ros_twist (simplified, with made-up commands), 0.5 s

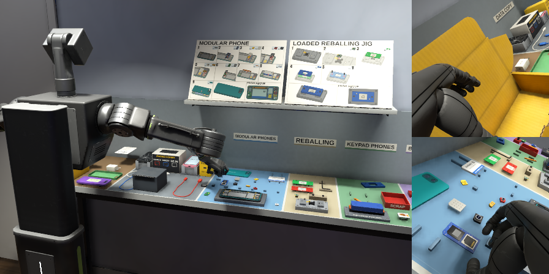R 510 -419 50, 35 10 -93, 12 -99 -6, 22, tips 13 15 91, 14 63 91, 5 37 62, -8 34 55, -18 33 50. L 385 421 171, 15 -30 -94, -81 51 -29, 81, tips 13 10 103, 18 -89 104, 3 -89 105, -11 -90 102, -24 -88 86. Base. Camera -1030 -840 667, 92 29 -26, 30 -96 0

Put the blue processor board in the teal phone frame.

right_twist: {linear: {x: -0.010, y: -0.015, z: -0.019}, angular: {x: -0.08, y: -0.02, z: -0.15}}
right_gripper: {position: 0.018}
right_thumb: {thumb_x: 0.001, thumb_y: -0.001, thumb_z: 0.001}
right_index: {index_x: 0.000, index_y: 0.000, index_z: 0.002}
right_middle: {middle_x: 0.000, middle_y: 0.000, middle_z: 0.001}
right_ring: {ring_x: 0.000, ring_y: 0.001, ring_z: 0.000}
right_little: {little_x: 0.000, little_y: 0.000, little_z: 0.000}
left_twist: {linear: {x: 0.000, y: 0.000, z: 0.000}, angular: {x: 0.00, y: 0.00, z: 0.00}}
left_gripper: {position: 0.081}
left_thumb: {thumb_x: 0.000, thumb_y: 0.000, thumb_z: 0.000}
left_index: {index_x: 0.000, index_y: 0.000, index_z: 0.000}
left_middle: {middle_x: 0.000, middle_y: 0.000, middle_z: 0.000}
left_ring: {ring_x: 0.000, ring_y: 0.000, ring_z: 0.000}
left_little: {little_x: 0.000, little_y: 0.000, little_z: 0.000}
cmd_vel: {linear: {x: 0.000, y: 0.000}, angular: {z: 0.000}}
